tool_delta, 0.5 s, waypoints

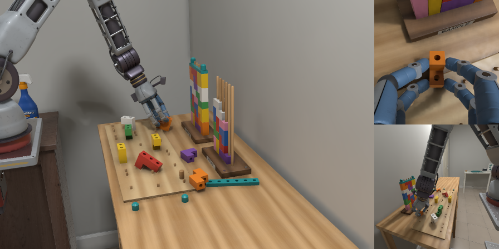R -111 503 1413, 46 88 -11, -6 -10 -99, 21, tips 18 -17 147, 18 20 147, -18 18 147, -18 -19 147. Camera 1386, -1 35 94, 100 4 0

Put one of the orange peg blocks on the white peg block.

R502500498500500500482t500513495i500483493m500483493r500516494
